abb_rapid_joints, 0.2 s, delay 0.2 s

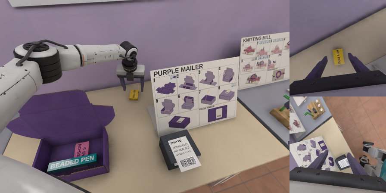R joints 139 51 -113 122 -70 83 -23, 404 -207 334, 26 -1 -97, -97 3 -26, 80. L joints 83 30 -101 54 -95 66 -135, 649 295 57, 20 6 -98, 31 -95 0, 88. Torso joints 379. Base. Camera 145 29 570, 65 25 -71, 36 -93 0
T_ROB_R: MoveAbsJ [138.9,50.8,-113.1,121.8,-70.1,83.2,-23.1], vmax, fine, tool0;
T_ROB_R: g_MoveTo 79.6;
T_ROB_L: MoveAbsJ [83.3,30.2,-101.0,54.4,-95.1,66.3,-134.9], vmax, fine, tool0;
T_ROB_L: g_MoveTo 87.9;
Set_torso [379.4];
Set_base [0.0,0.0,0.0];

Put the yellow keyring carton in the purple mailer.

T_ROB_L: MoveAbsJ [80.8,28.6,-101.1,51.4,-95.4,64.0,-135.8], vmax, fine, tool0;
Set_base [-0.3,0.0,0.0];
